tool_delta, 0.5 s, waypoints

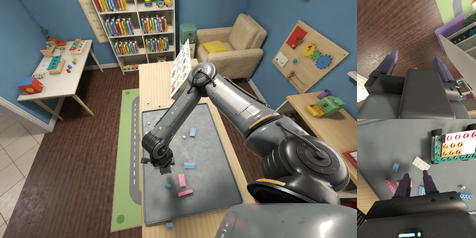R -65 725 158, 0 100 0, -19 0 98, 35. L -390 735 -542, 0 100 0, 58 0 82, 94. Base. Head -55 58. Camera 833, 0 85 53, 100 0 0

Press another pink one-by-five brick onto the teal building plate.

R429381547500500493497 L500500500 B500500500
